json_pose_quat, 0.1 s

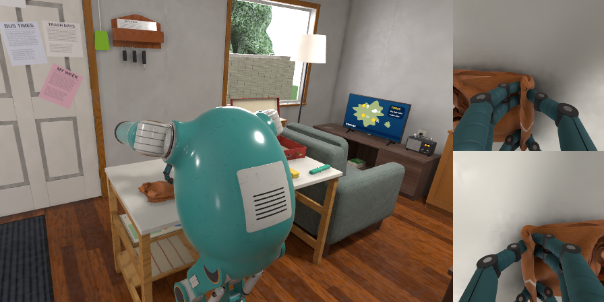R 368 -8 23, 7 12 -99, 0 99 12, 3, tips 0 -9 145, 12 12 146, -12 11 147. L 477 -10 23, -6 13 -99, 0 -99 -13, 5, tips 0 5 144, 12 -18 146, -12 -17 146. Base. Camera -748 536 684, 77 -54 -34, -56 -83 6
{"right": {"position": [0.368, -0.008, 0.023], "rotation": [0.033, 0.001, 0.998, 0.061], "gripper": 0.003, "thumb": [0.000, -0.009, 0.145], "index": [0.012, 0.012, 0.146], "middle": [-0.012, 0.011, 0.147]}, "left": {"position": [0.477, -0.010, 0.023], "rotation": [0.066, -0.997, -0.003, 0.029], "gripper": 0.005, "thumb": [0.000, 0.005, 0.144], "index": [0.012, -0.018, 0.146], "middle": [-0.012, -0.017, 0.146]}, "base": [0.000, 0.000, 0.000]}

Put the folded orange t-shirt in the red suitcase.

{"right": {"position": [0.368, -0.009, 0.019], "rotation": [0.032, 0.002, 0.998, 0.058], "gripper": 0.000, "thumb": [0.000, 0.014, 0.132], "index": [0.012, -0.007, 0.138], "middle": [-0.012, -0.009, 0.137]}, "left": {"position": [0.478, -0.011, 0.020], "rotation": [0.063, -0.998, -0.003, 0.030], "gripper": 0.000, "thumb": [0.000, -0.015, 0.132], "index": [0.012, 0.002, 0.139], "middle": [-0.012, 0.000, 0.139]}}
